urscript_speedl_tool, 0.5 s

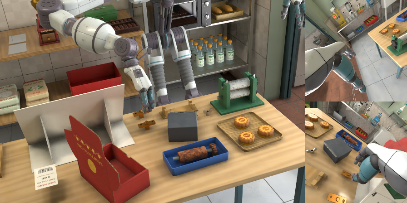R -102 834 1372, 0 100 0, 34 0 -94, 39, tips 21 28 153, 30 88 154, 6 88 154. L 610 660 1762, 0 100 0, -32 0 95, 119, tips 21 14 152, 30 -130 154, 6 -130 154. Base. Camera 959, -4 51 86, 100 9 0

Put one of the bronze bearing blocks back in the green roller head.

speedl(in_tool([0.000, -0.002, 0.092, 0.00, 0.00, 0.00]), a=5) # right
rq_move(170) # right
set_thumb([0.000, 0.000, 0.000]) # right
set_index([0.000, 0.000, 0.000]) # right
set_middle([0.000, 0.000, 0.000]) # right
speedl(in_tool([0.000, 0.000, 0.000, 0.00, 0.00, 0.00]), a=5) # left
rq_move(0) # left
set_thumb([0.000, 0.000, 0.000]) # left
set_index([0.000, 0.000, 0.000]) # left
set_middle([0.000, 0.000, 0.000]) # left
set_base([0.000, 0.000, 0.000])
